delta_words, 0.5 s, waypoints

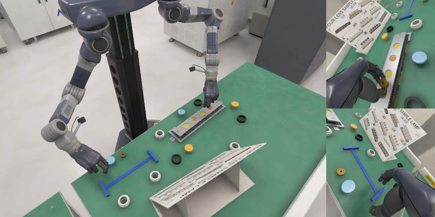R -301 804 444, 0 100 0, 92 0 -40, 66, tips 16 6 125, 24 87 125, 6 87 125, -10 40 66, -21 39 60. L 214 834 837, 0 100 0, 7 0 100, 16, tips 14 -32 124, 24 -65 126, 7 -61 125, -10 -43 56, -22 -42 51. Base. Camera 906, -2 72 69, 100 3 0

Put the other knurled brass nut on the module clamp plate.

R right 0 open 1t500500500i500500500m500500500r500500500l500500500 L right 74 down 11 away 46 tipaway 0 close 15t504479493i498513496m500506498r500500500l501501500 B500500500
